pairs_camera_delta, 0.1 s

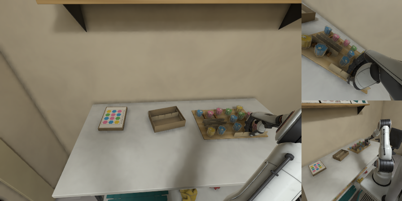R 611 192 829, 0 76 65, -3 -65 76, 6, tips 21 53 176, 34 80 178, 9 79 178, -14 57 94, -30 56 85. Base. Camera 699, 0 -80 -60

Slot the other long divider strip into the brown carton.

position x=+1 y=+0 z=+0 grip=-6 thumb thumb_x=+0 thumb_y=+4 thumb_z=+0 index index_x=+0 index_y=-5 index_z=+0 middle middle_x=+0 middle_y=-5 middle_z=+0 ring ring_x=+0 ring_y=+0 ring_z=+0 little little_x=+1 little_y=+0 little_z=+0 | base forward=+0 left=+0 turn_left=+0.0
